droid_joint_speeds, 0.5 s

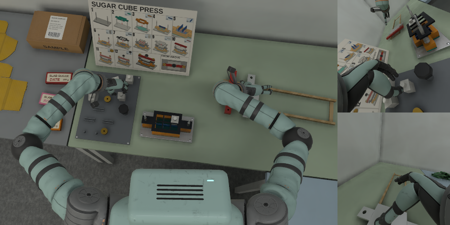R joints 59 44 -64 92 125 161 -88, 556 -305 119, 56 -30 -77, -27 -95 17, 81, tips 12 -17 100, 17 93 103, 3 96 102. L joints 48 62 -50 90 112 -60 -24, 516 243 80, 0 0 -100, -44 90 0, 24, tips 12 -21 104, 20 -57 105, 6 -58 105. Torso joints 262. Base. Camera 83 21 1234, 29 1 -96, 4 -100 0

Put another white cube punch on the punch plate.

[0.00, 0.00, 0.00, 0.00, 0.00, 0.00, 0.00, 0.00, 0.000, 0.000, 0.000, 0.000, 0.000, 0.000, 0.000, 0.000, 0.000, -0.01, -0.02, 0.00, -0.03, 0.02, -0.01, -0.04, 0.70, 0.000, 0.000, 0.000, 0.000, 0.000, 0.000, 0.000, 0.000, 0.000, 0.000, 0.000, 0.000, 0.000]
